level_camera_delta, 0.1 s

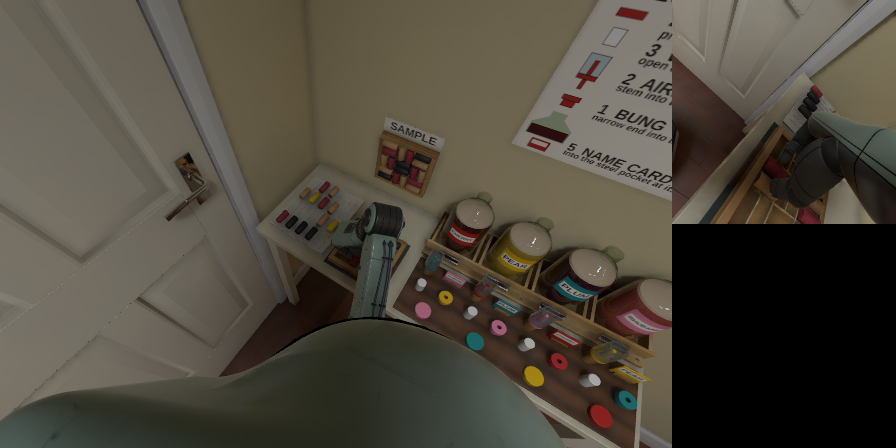R 58 756 414, 29 96 1, -81 24 54, 16, tips 19 32 149, 20 80 150, 8 53 78, -13 49 72. Base. Head 21 55. Camera 802, 0 82 57, 100 0 0

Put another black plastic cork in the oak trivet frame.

R500500500500500500498t500502500i500498500m499499511r500499508 B500500500
